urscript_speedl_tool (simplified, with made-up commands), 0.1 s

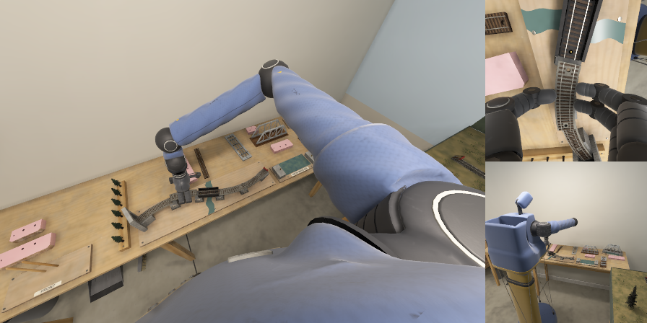R -290 760 376, -11 99 -4, 26 -1 -96, 28, tips 0 -27 159, 15 24 160, -15 24 160. Base. Head -21 52. Camera 836, 0 79 61, 100 0 0

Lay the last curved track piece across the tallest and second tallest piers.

speedl(in_tool([0.009, -0.001, 0.023, 0.00, 0.00, 0.00]), a=5)
rq_move(232)
set_thumb([0.000, 0.000, 0.000])
set_index([0.000, 0.000, 0.000])
set_middle([0.000, 0.000, 0.000])
set_base([0.000, 0.000, 0.00])
set_head([0.00, 0.00])
